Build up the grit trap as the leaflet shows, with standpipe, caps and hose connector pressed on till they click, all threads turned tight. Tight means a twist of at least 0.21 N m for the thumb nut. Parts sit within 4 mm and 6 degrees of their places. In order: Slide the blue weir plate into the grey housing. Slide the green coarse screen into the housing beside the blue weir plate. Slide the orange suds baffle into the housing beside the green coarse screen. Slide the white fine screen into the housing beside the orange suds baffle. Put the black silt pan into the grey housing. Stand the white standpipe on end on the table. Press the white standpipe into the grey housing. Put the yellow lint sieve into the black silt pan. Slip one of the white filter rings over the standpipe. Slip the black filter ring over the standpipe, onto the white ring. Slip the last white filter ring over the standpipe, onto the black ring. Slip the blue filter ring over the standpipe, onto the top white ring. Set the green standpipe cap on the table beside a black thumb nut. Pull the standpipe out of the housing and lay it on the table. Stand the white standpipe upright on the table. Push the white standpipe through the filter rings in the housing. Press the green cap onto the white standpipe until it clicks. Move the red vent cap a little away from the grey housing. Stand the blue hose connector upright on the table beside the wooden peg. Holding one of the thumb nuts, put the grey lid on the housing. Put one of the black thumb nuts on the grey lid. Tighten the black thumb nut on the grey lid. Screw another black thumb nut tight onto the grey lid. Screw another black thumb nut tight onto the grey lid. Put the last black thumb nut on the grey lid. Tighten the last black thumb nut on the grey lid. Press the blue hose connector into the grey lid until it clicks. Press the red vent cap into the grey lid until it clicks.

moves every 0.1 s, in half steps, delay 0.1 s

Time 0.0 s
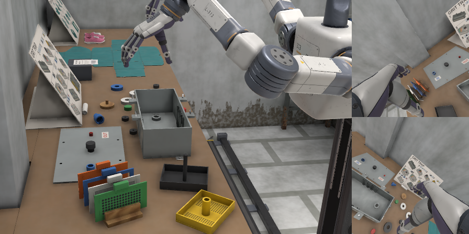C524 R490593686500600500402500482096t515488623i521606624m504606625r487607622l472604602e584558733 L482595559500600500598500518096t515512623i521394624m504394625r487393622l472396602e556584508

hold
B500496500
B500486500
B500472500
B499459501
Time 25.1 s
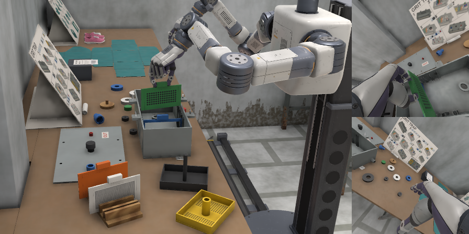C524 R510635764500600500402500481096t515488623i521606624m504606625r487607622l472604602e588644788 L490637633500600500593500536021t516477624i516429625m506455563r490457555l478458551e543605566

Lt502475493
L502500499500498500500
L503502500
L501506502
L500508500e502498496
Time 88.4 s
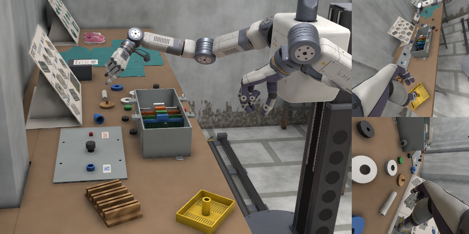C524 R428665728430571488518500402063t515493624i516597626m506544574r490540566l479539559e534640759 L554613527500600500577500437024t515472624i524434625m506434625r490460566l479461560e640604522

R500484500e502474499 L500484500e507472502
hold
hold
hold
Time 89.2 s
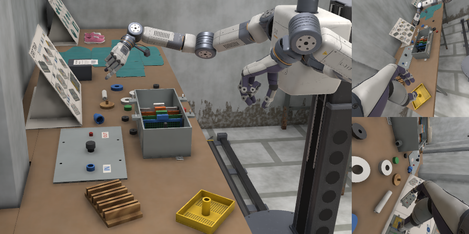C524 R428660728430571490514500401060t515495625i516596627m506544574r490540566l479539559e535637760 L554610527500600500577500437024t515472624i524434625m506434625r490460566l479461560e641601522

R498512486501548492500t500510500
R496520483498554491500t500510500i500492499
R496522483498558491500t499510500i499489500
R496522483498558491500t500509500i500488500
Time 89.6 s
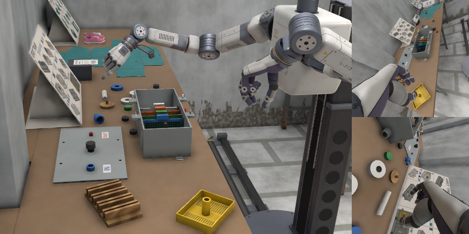C524 R428663726436575514479500402041t515509625i516586625m506544574r490540566l479539559e539640762 L554610527500600500577500437024t515472624i524434625m506434625r490460566l479461560e641601522

R496522483496558493500t500509500i500489500
R496524483493558492500t500508500i500495500
R495524485493558492500t500498500
R494522487493558492500t500503499i500493499m500500499r500500499l500501499
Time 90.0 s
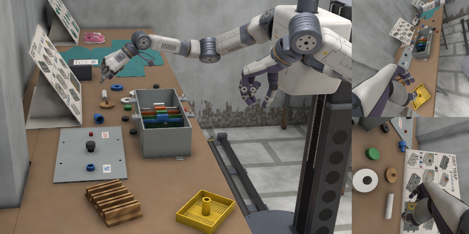C524 R428667723449579534445500416026t515518625i515574625m506544574r490540566l479539559e538643758 L554610527500600500577500437024t515472624i524434625m506434625r490460566l479461560e641601522

R493522485493558492500t500501500i500498500m499500500r500500501l500501500
R494522487493558495500t500507499i500495499m500500499r500500499l500500499
R494524487493558495500t500501500i500502500m500500501r500500501l500500501
R494522490493554495500
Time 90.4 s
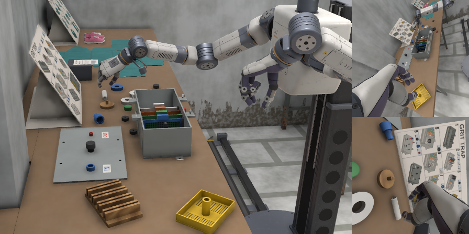C524 R427673721470583547415500447022t515520624i515571625m506544573r490540566l478539559e534647746 L554610527500600500577500437024t515472624i524434625m506434625r490460566l479461560e641601522

R495520491493550498500t500499500
R498524494496536498500
R497524497499520498500
R499518498499510498500
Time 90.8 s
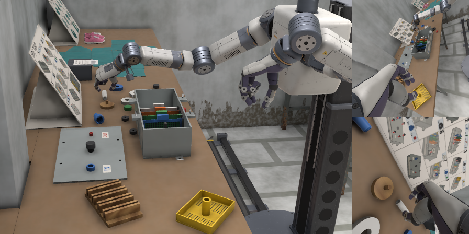C524 R427678719490586550402500480022t515521624i515572625m506544574r490540567l478539560e529647734 L554610527500600500577500437024t515472624i524434625m506434625r490460566l479461560e641601522

hold
hold
hold
hold
R498512501500498500500t500505500i500496500
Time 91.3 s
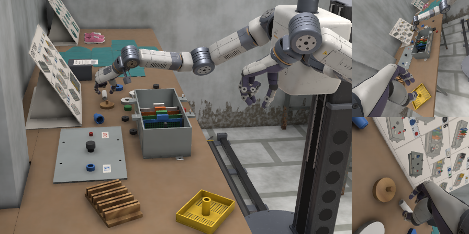C524 R427680719492587549401500483022t515521624i515572625m506544574r490540567l478539560e529647733 L554610527500600500577500437024t515472624i524434625m506434625r490460566l479461560e641601522

R497524503
R497530505
R498526507t500504500i500496500
R501516504
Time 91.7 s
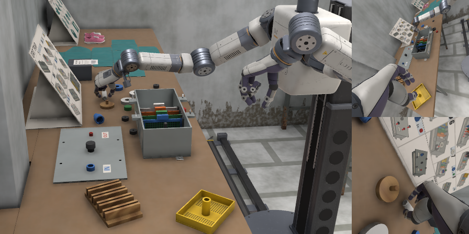C524 R426684720491587549402500482015t515526624i515569625m506544574r490540567l478539560e529648733 L554610527500600500577500437024t515472624i524434625m506434625r490460566l479461560e641601522

Rt500503500i500496500
Rt500504500i500496500
Ri500496500
Rt500504500i500496500
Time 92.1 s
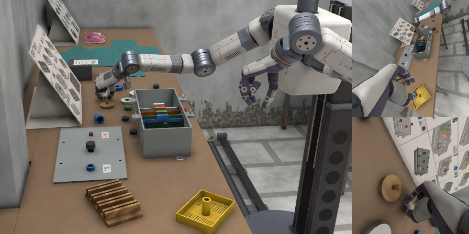C524 R426686720491587549402500482009t515530624i516564625m506544574r490540567l478539560e530649733 L554610527500600500577500437024t515472624i524434625m506434625r490460566l479461560e641601522

Rt500504500i500498500
Rt500503499i500497499r500500499
R498500501t501508497i501491497m500500497r500500497l501500498
Rt501512496i502486496
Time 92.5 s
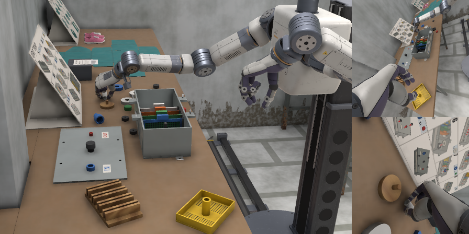C524 R426686720491587549402500482007t515532624i515563625m506544574r490540566l478539560e530649733 L554610527500600500577500437024t515472624i524434625m506434625r490460566l479461560e641601522

Rt501513496i502487496m500500497r500500497l501500497
Ri502487496m500500497r500500497
Rt501513496m500500497r500500497l501500498
R500496500m500500497r500500497l501500498
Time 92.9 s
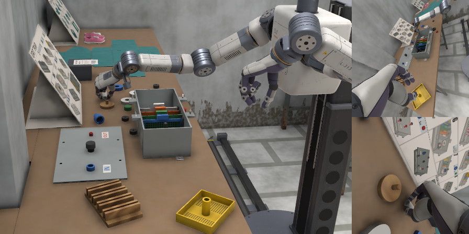C524 R426686720491587549402500482006t515532624i516561625m506544570r490540562l479539557e530649733 L554610527500600500577500437024t515472624i524434625m506434625r490460566l479461560e641601522

R501478502494500500500m500500497r500500497l500500498
R501458504486502499500
R504444510469506495500m500500497r500501497l500500498
R504440517454508492500
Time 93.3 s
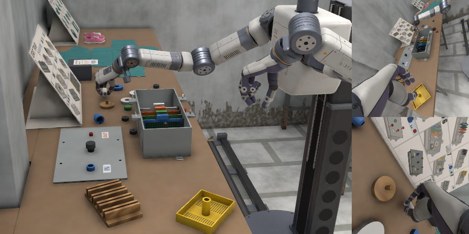C524 R426680720492590543401499483006t515532624i516561625m507544567r490540559l479540554e530648734 L554610527500600500577500437024t515472624i524434625m506434625r490460566l479461560e641601522

R505444522445508492500m500500497l500501498
R505454522444508493500
R507466520442510494500m500501498r499501499l500501499
R508480522442510494500
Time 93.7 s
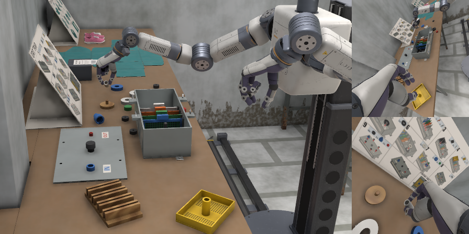C524 R428669723499600504401499490006t515532624i516561625m507544564r490541557l478540552e529645739 L554610527500600500577500437024t515472624i524434625m506434625r490460566l479461560e641601522

R508492522442510494500
R507500523444510496500r500501499l500501499
R508504522443508499500
R509504519445508500500
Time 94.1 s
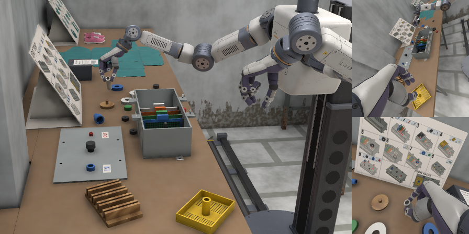C524 R430667727501591458400500498006t515532624i516561625m507545563r490542556l478542551e532647744 L554610527500600500577500437024t515472624i524434625m506434625r490460566l479461560e641601522

R510506521443510501500
R509506519445510500500
R509508519446508502500
R507508515452508502500
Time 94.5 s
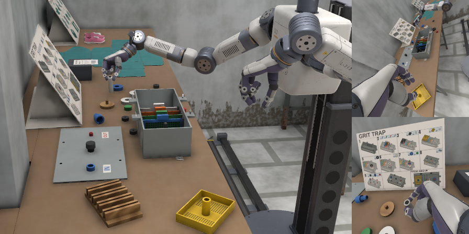C524 R431667729497569428400500504006t515532624i516561625m507545563r490542556l478542551e535650744 L554610527500600500577500437024t515472624i524434625m506434625r490460566l479461560e641601522

R506514510464506502500
R504516505477504501500
R501512502
hold
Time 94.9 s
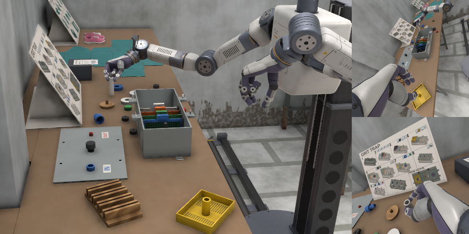C524 R432670731493550414400500508006t515532624i516561625m507545563r490542556l478542551e537653743 L554610527500600500577500437024t515472624i524434625m506434625r490460566l479461560e641601522

hold
hold
hold
R500506500
R499512498
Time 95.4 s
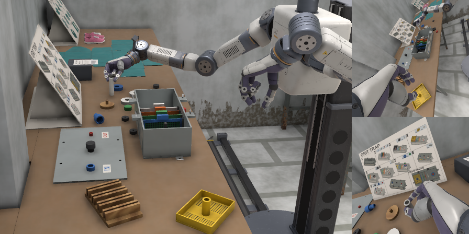C524 R432670731493550414400500508006t515532624i516561625m507545563r490542556l478542551e536652744 L554610527500600500577500437024t515472624i524434625m506434625r490460566l479461560e641601522

R499512498
R500508500
hold
hold
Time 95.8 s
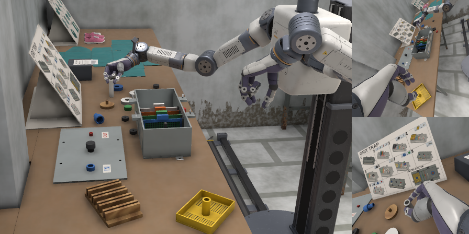C524 R432672731493550414400500508006t515532624i516561625m507545563r490542556l478542551e536652743 L554610527500600500577500437024t515472624i524434625m506434625r490460566l479461560e641601522

hold
Rt501507498i501493498
Rt500499500i500499500
Rt500498500i500502500
Rt500496500i500504500
Rt500492500i500509500m500500502r500499502l500499501
Rm500501504r500497503l500500503
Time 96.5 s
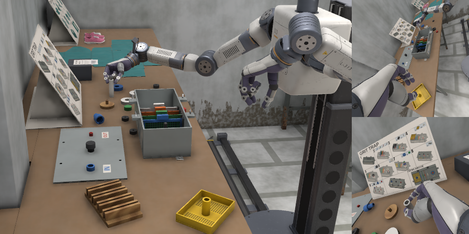C524 R432672731493550414400500508011t515529624i516565625m507545563r490542556l478542551e536652743 L554610527500600500577500437024t515472624i524434625m506434625r490460566l479461560e641601522

Rm500500506r500499506l500499503
Rm500500506r500499504l501498506
Rm500499505r500500503
Rm500499504r500500502l500500503
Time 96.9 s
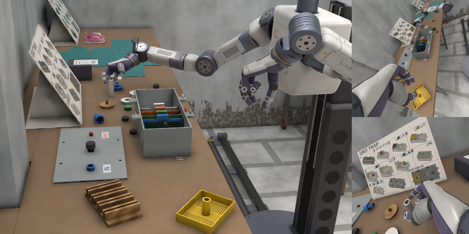C524 R432672731493550414400500508021t515523624i515572625m507545570r490540561l478540556e536653743 L554610527500600500577500437024t515472624i524434625m506434625r490460566l479461560e641601522

Rm500499504r500500502l500500502
Rr500500502
Rr500500502
Rr500500502l501500501
hold
Rr500500501
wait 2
R499484498506498500500t500499500i500501500
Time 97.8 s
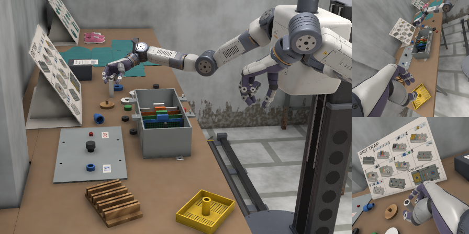C524 R432672731493550414400500508020t515522624i515572625m507544574r490540566l479539560e536653743 L554610527500600500577500437024t515472624i524434625m506434625r490460566l479461560e641601522

R499470498514496498500
R500468497530494498500
R499478496544490499500
R498482494550488499500
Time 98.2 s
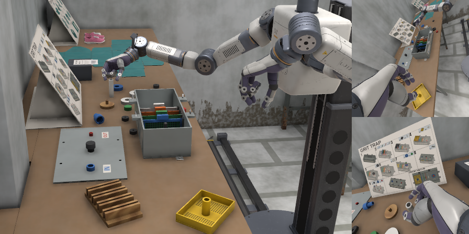C524 R432667730496564423400500504022t515522624i515573625m507544574r490540566l479539560e535650745 L554610527500600500577500437024t515472624i524434625m506434625r490460566l479461560e641601522

R496484493552488500500
R498486491554488501500
R501484492552488502500
R501486492551488504500
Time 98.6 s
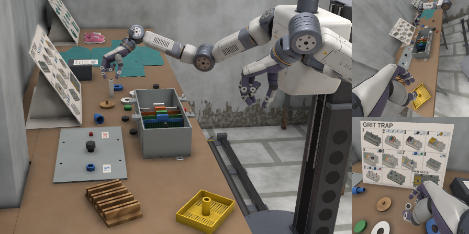C524 R432665730501586449400500496022t515522624i515573625m507544574r490540566l479539560e533647746 L554610527500600500577500437024t515472624i524434625m506434625r490460566l479461560e641601522

R499486490551486504500
R499490490549488505500
R501492492544490505500
R500504494530492504500
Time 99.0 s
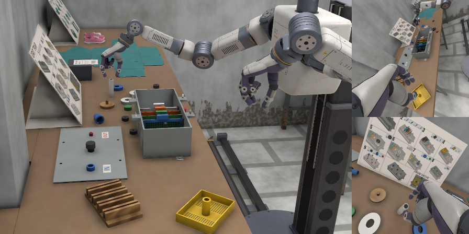C524 R432663729501599488401500486022t515522624i515573625m507544574r490540566l479539560e531644746 L554610527500600500577500437024t515472624i524434625m506434625r490460566l479461560e641601522

R500514497518496503500
hold
R500504500
hold
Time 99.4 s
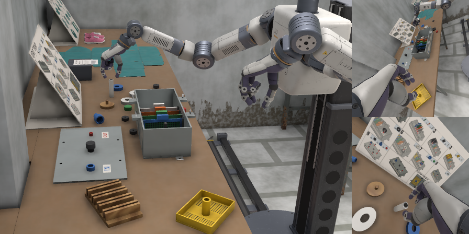C524 R432665729500600501401500484022t515522624i515573625m507544574r490540566l479539560e532644746 L554610527500600500577500437024t515472624i524434625m506434625r490460566l479461560e641601522

hold
hold
R500514500500498500500t500504500i500495500
R499528498
R499534498t500504500i500495500
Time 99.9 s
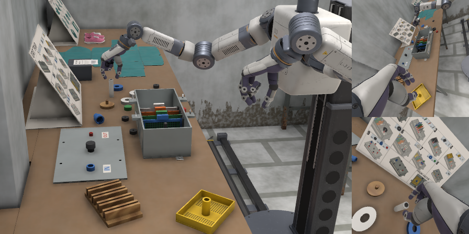C524 R432666729500600500401500483019t515523624i516570626m507544574r490540566l479539560e532645746 L554610527500600500577500437024t515472624i524434625m506434625r490460566l479461560e641601522

R500530500t500503500i500495500
R500518500t500503500i500495500
R500506500t500503500i500495500
Rt500503500i500495500
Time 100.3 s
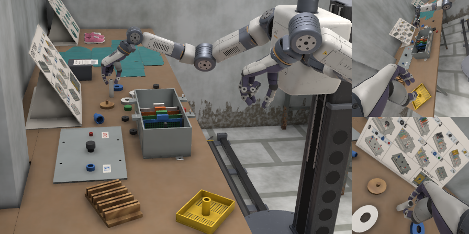C524 R432672729500600500401500483012t515527624i516564626m507544574r490540566l479539560e533647746 L554610527500600500577500437024t515472624i524434625m506434625r490460566l479461560e641601522

Rt500503500i500495500
Rt500504500i501494500
Rt500506499i501493498m500500499l500500499
Rt501513496i502486495m500500497r500500497l500500497
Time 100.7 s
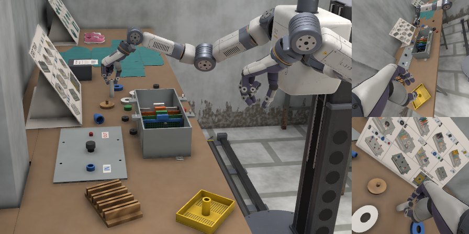C524 R432671729500600500401500483009t515529625i516561626m507544574r490540566l479539560e533647746 L554610527500600500577500437024t515472624i524434625m506434625r490460566l479461560e641601522

Rt502520493i503481491
Ri503482492m500500497r500500497
Rt502521493i503481492m500500497r500500497l501501498
R502498499i503481493m500500497l501501498
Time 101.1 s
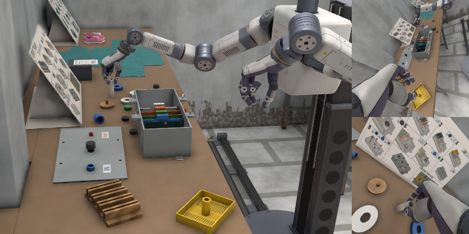C524 R432671729500600500401500483006t515530624i516559625m507544570r490540562l479540556e533647746 L554610527500600500577500437024t515472624i524434625m506434625r490460566l479461560e641601522

R505482493m500500497r500500497l501501498
R513464484m500500497r500500497l500500498
R533452461
R553452441t504520494m500500497r500501497l500500498
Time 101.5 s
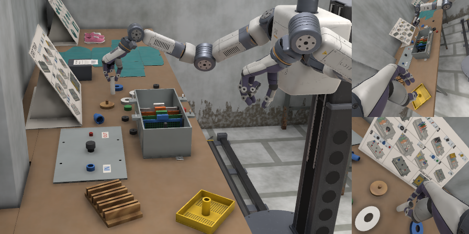C524 R434666727500600500401500483006t514531624i516559625m507544567r490540559l479540554e533646746 L554610527500600500577500437024t515472624i524434625m506434625r490460566l479461560e641601522

R561450429
R562450428m500500497l500501498
R561450427
R562452428m500501498r499501499
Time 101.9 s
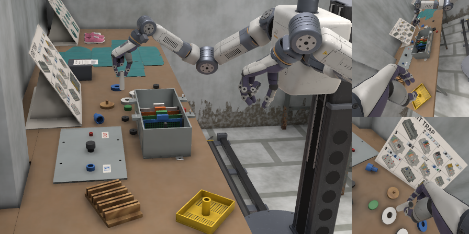C524 R447656712499600500401499483006t515531624i516559625m507544564r490541557l478541552e535650745 L554610527500600500577500437024t515472624i524434625m506434625r490460566l479461560e641601522

R562452428
R562452428
R561452427r500502499
R562456425
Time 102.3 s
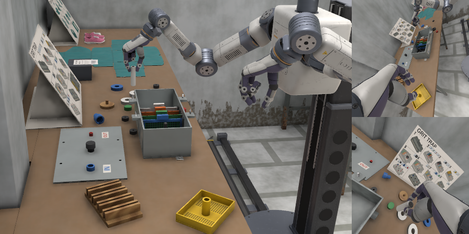C524 R460645697499600500401499483007t515531624i516559625m507545563r490542556l478541551e534651740 L554610527500600500577500437024t515472624i524434625m506434625r490460566l479461560e641601522

R565466423
R567478421
R567494421
R562510428
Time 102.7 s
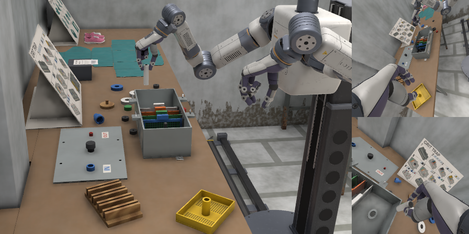C524 R476639678499600500401499483007t515531624i516559625m507545563r490543556l478541551e531652728 L554610527500600500577500437024t515472624i524434625m506434625r490460566l479461560e641601522

R548536445
R531554463
R516564481
R505564493
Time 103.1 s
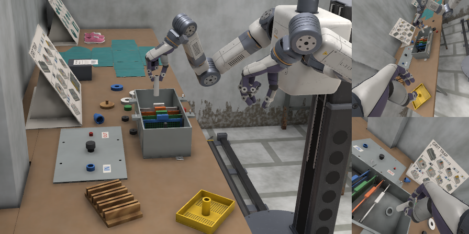C524 R484649669500600500401500483007t515531624i516559625m507545563r490543556l478541551e536658725 L554610527500600500577500437024t515472624i524434625m506434625r490460566l479461560e641601522

R502564499
R500562500
R500552500
R500540500
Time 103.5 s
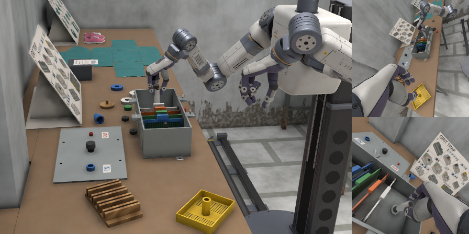C524 R484661669500600500402500483007t515531624i516559625m507545563r490543556l478541551e541663728 L554610527500600500577500437024t515472624i524434625m506434625r490460566l479461560e641601522

R500524500e510506512
hold
hold
hold
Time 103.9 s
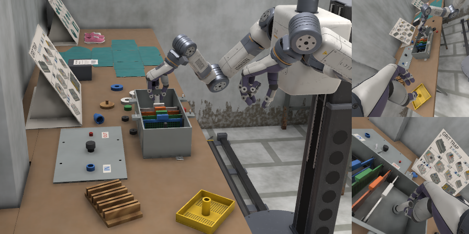C524 R484665669500600500401500483007t515531624i516559625m507545563r490543556l478541551e544665730 L554610527500600500577500437024t515472624i524434625m506434625r490460566l479461560e641601522

hold
R498502501
R497506500
R497510500
R499510498
R500510500
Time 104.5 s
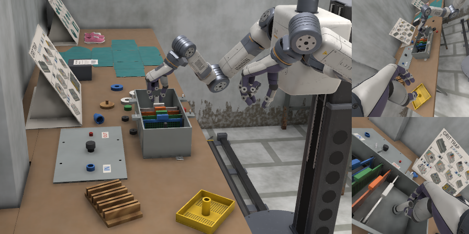C524 R483666669500600500401500483007t515531624i516559625m507545563r490543556l478541551e544665730 L554610527500600500577500437024t515472624i524434625m506434625r490460566l479461560e641601522

R500510500
R500510500
R500510500
R500508500
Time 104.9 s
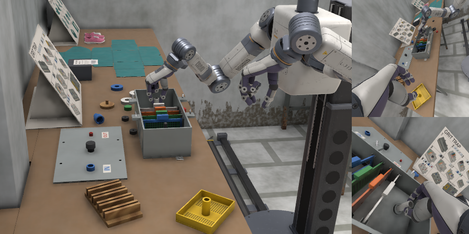C524 R483669669500600500401500483007t515531624i516559625m507545563r490543556l478541551e546666731 L554610527500600500577500437024t515472624i524434625m506434625r490460566l479461560e641601522

R500504500500502500500
hold
hold
R500502500t504524491i504477490
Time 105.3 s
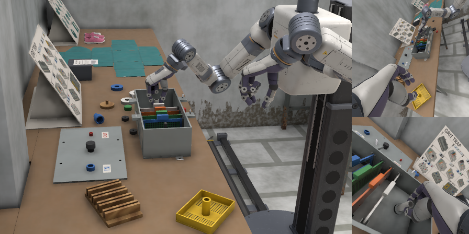C524 R483669669500600500401500484007t515531624i516559625m507545563r490543556l478541551e546666731 L554610527500600500577500437024t515472624i524434625m506434625r490460566l479461560e641601522

R500506500t505531487i506471486
R501508502t505531486i505470485
R501510502t506531487i502468484
R503512500
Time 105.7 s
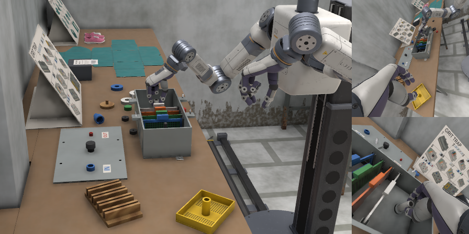C524 R483670669500600500401500484006t514532624i516559625m507545563r490543556l478541551e546667731 L554610527500600500577500437024t515472624i524434625m506434625r490460566l479461560e641601522

R503514500t507531487i505469485
R501518502
R501520502
R501522502
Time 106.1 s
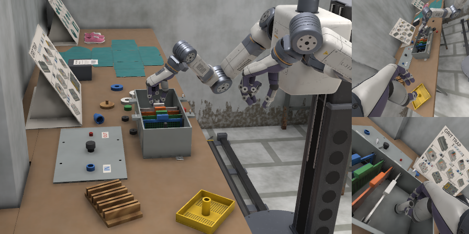C524 R484671669499600500401499484006t516532624i516559626m507545563r490543556l478541551e548668731 L554610527500600500577500437024t515472624i524434625m506434625r490460566l479461560e641601522

R503516500
R503510500
hold
hold
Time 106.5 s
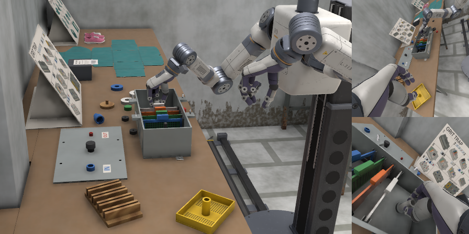C524 R484673669499600500401499484005t518532624i516559626m507545563r490543556l478541551e548668732 L554610527500600500577500437024t515472624i524434625m506434625r490460566l479461560e641601522

hold
R501510502t503533485i507466482
R501512502t503534484i507465481
hold
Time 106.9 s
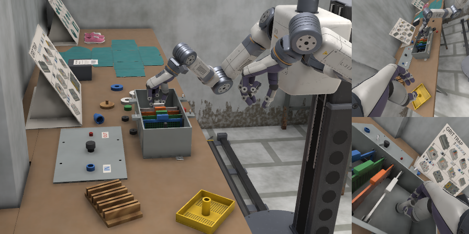C524 R484673669499600500401499484005t519532624i516559626m507545563r490543556l478541551e548668732 L554610527500600500577500437024t515472624i524434625m506434625r490460566l479461560e641601522

Rt501534484
hold
hold
R500514500
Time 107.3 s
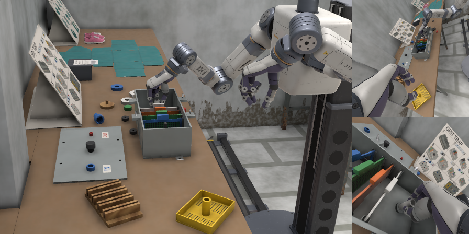C524 R484673669499600500401499484005t519532624i516560626m507545563r490543556l478541551e548668732 L554610527500600500577500437024t515472624i524434625m506434625r490460566l479461560e641601522

R500516500
hold
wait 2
R500518500
R498520501t500533484
